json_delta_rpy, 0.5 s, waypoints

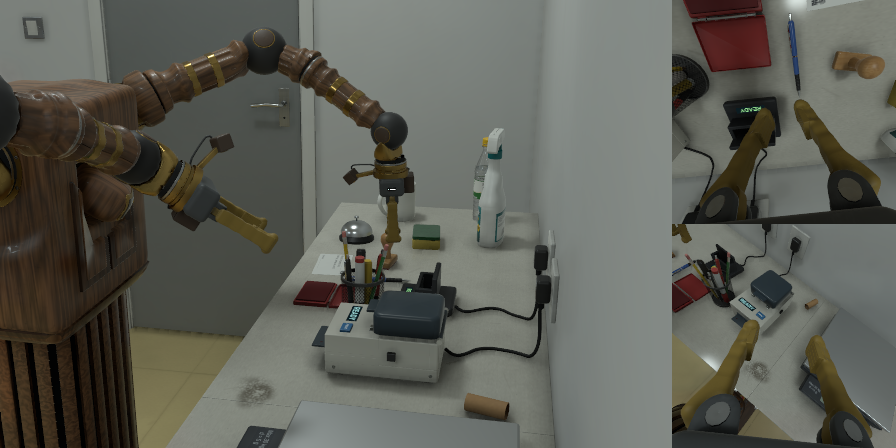R 433 -88 276, 71 38 -59, 48 -88 0, 60. L 560 389 125, 4 5 -100, -18 98 4, 27. Camera 776 -1144 655, -20 93 -32, 98 21 -1

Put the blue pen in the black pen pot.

{"right": {"position": {"x": -0.2, "y": -0.4, "z": -0.1}}, "left": {"position": {"x": 7.2, "y": 34.0, "z": -72.7}, "rotation": {"roll": -4.3, "pitch": 10.9, "yaw": -4.8}}}
